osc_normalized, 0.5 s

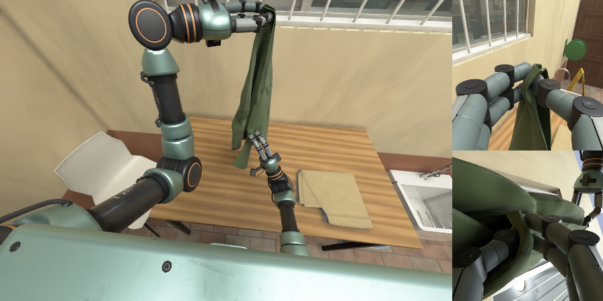R 502 -53 379, 48 57 67, -71 -20 68, 0, tips 0 -8 146, 12 4 148, -12 5 147. L 570 -29 701, 46 -88 -4, -89 -46 0, 0, tips 0 7 146, 12 -3 147, -12 -3 147. Base. Camera 125 7 831, 56 6 -83, 10 -99 0

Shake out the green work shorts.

[-0.001, -0.007, 0.003, 0.005, 0.015, 0.014, 1.00, 0.000, 0.000, 0.000, 0.000, 0.000, 0.000, 0.000, 0.000, 0.000, 0.000, 0.013, 0.002, 0.000, 0.000, 0.000, 1.00, 0.000, 0.000, 0.000, 0.000, 0.000, 0.000, 0.000, 0.000, 0.000, 0.000, 0.000, 0.000]
